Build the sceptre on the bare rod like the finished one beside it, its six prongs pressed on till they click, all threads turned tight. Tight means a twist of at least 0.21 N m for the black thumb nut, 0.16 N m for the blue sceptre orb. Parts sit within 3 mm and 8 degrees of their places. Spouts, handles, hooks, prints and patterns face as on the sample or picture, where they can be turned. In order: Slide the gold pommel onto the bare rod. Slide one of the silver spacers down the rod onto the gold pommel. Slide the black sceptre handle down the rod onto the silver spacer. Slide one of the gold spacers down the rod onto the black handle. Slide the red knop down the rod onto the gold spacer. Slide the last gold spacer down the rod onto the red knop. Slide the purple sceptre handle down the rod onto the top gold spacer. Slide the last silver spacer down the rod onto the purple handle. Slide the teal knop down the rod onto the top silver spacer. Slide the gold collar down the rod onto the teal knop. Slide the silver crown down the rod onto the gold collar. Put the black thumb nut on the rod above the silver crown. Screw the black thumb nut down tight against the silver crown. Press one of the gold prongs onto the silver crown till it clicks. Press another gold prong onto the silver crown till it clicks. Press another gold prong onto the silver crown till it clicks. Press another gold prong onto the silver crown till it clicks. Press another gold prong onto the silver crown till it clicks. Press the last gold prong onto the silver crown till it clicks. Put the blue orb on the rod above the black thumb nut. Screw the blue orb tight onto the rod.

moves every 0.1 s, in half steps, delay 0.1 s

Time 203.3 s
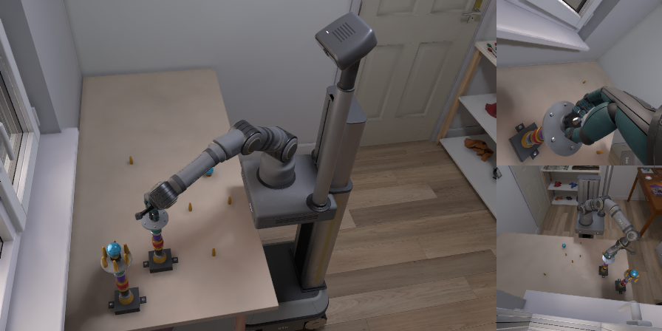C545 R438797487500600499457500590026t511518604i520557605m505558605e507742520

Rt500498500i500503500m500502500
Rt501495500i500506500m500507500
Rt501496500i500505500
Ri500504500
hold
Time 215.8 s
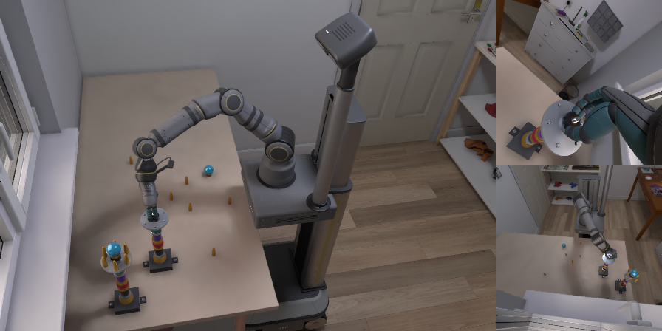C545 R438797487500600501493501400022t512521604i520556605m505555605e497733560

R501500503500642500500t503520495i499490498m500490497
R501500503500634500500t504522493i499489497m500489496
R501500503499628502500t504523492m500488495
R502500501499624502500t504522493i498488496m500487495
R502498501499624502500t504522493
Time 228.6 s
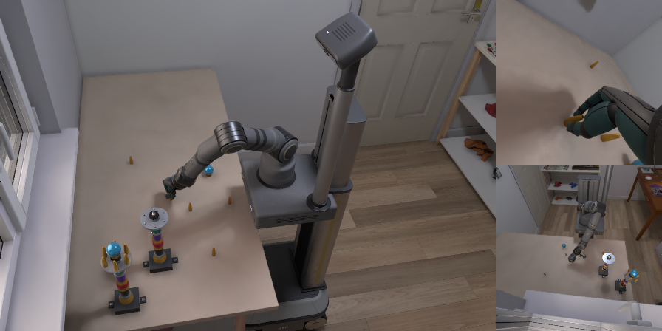C545 R439860563500600500438500578003t513528605i513552605m505537563e497747526

Rt501504499i501496499
Rt501508497i501492497m500500498
Rt502511495i502489495m500500497
R501484498
R500456494t501513496i502489497m500500497
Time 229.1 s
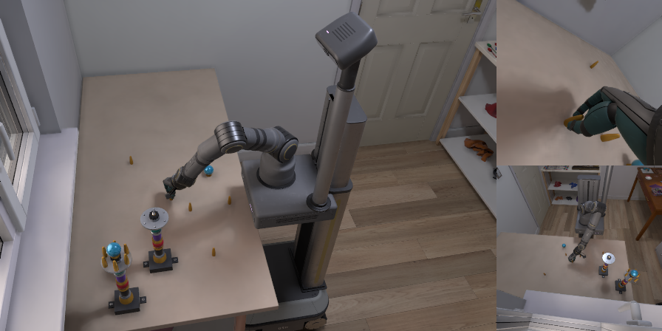C545 R439860563500600500438500578001t513530605i513550605m505537561e497747526

R502422479
R505398457498498499500t501512496m500500497
R506386433
R509384415500498500500
R511386405500498500500i502488495m500500498
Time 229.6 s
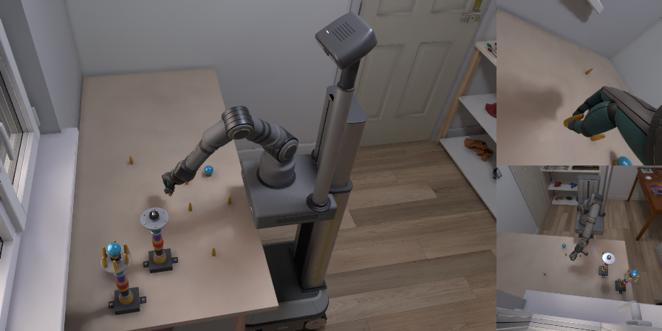C545 R439846557500600500437500578000t512531604i514551606m505537557e503736534

R512388399500498500500
R513390397
R512390394501496498500t502512496i501488496m500500498
R512392394
R510392394
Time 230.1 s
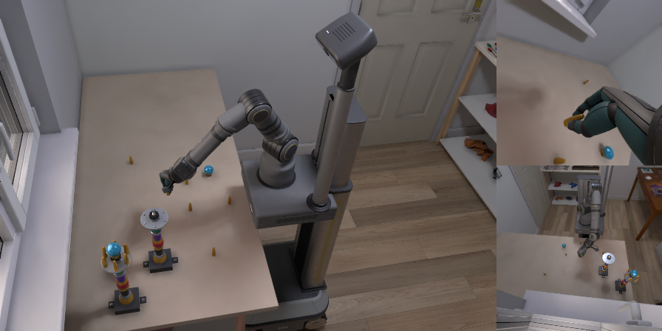C545 R441822536500600500436500577000t512531604i514550605m505537554e517725540

R510394394498498499500m500501499
R510396392498498499500
R511398390498496499500
R509400389
R509408385
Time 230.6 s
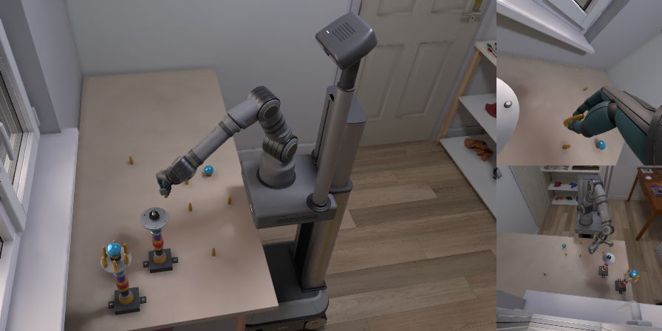C545 R443802515500600500435500576001t512531604i514550605m505538553e521724539

R507420384500498500500
R509448395500498500500
R506488422
R504514454500498500500
R500520480
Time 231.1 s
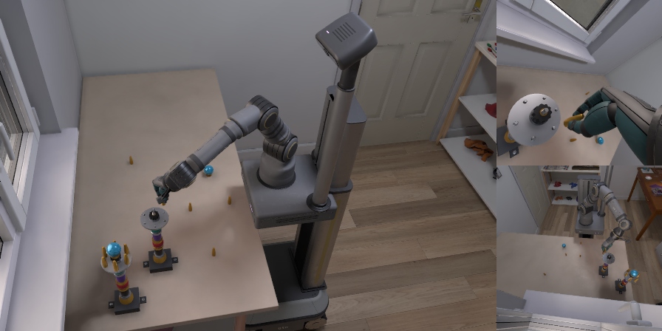C545 R445790496500600500434500575001t512531604i514550605m505538553e519727532

hold
Rt503512496
hold
hold
hold
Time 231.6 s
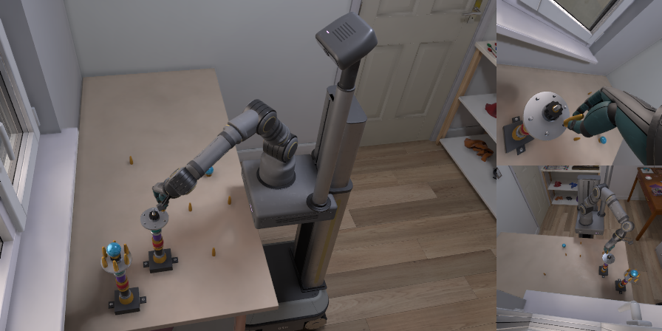C545 R445793493500600500433500574001t513530605i514550605m505538553e518729530

hold
hold
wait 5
R500506504
R500512506
R500518506
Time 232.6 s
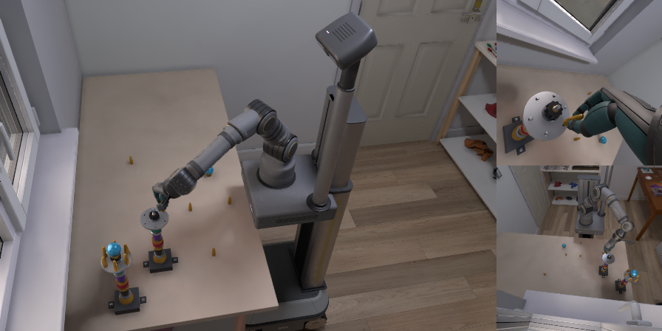C545 R445793493500600500433500574001t513530605i514550605m505538553e518729530

R498520504
hold
hold
hold
hold
